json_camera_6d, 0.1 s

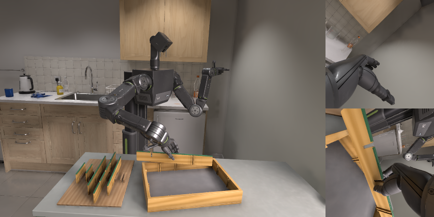R 46 229 1003, 51 84 20, -3 -21 98, 1, tips 13 32 105, 18 47 106, 3 45 105, -11 43 102, -23 42 92. L 490 -304 1664, 99 -3 13, 14 25 -96, 81, tips 13 10 103, 18 -89 104, 3 -90 105, -11 -90 102, -24 -88 86. Base. Camera 578, 3 -97 -24
{"right": {"position": [0.046, 0.229, 1.003], "rotation": [-0.863, 0.499, 0.084, -0.027, -0.211, 0.977], "gripper": 0.001, "thumb": [0.013, 0.032, 0.105], "index": [0.018, 0.047, 0.106], "middle": [0.003, 0.045, 0.105], "ring": [-0.011, 0.043, 0.102], "little": [-0.023, 0.042, 0.092]}, "left": {"position": [0.490, -0.304, 1.664], "rotation": [0.000, -0.968, -0.249, 0.135, 0.247, -0.960], "gripper": 0.081, "thumb": [0.013, 0.010, 0.103], "index": [0.018, -0.089, 0.104], "middle": [0.003, -0.090, 0.105], "ring": [-0.011, -0.090, 0.102], "little": [-0.024, -0.088, 0.086]}, "base": [0.000, 0.000, 0.000]}

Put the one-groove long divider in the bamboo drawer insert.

{"right": {"position": [0.064, 0.231, 1.005], "rotation": [-0.851, 0.526, -0.011, -0.140, -0.206, 0.969], "gripper": 0.000, "thumb": [0.011, 0.038, 0.102], "index": [0.017, 0.042, 0.105], "middle": [0.003, 0.044, 0.104], "ring": [-0.010, 0.043, 0.102], "little": [-0.023, 0.042, 0.092]}, "left": {"position": [0.490, -0.304, 1.664], "rotation": [0.000, -0.969, -0.248, 0.135, 0.246, -0.960], "gripper": 0.081, "thumb": [0.013, 0.010, 0.103], "index": [0.018, -0.089, 0.104], "middle": [0.003, -0.090, 0.105], "ring": [-0.011, -0.090, 0.102], "little": [-0.024, -0.088, 0.086]}, "base": [0.000, 0.000, 0.000]}
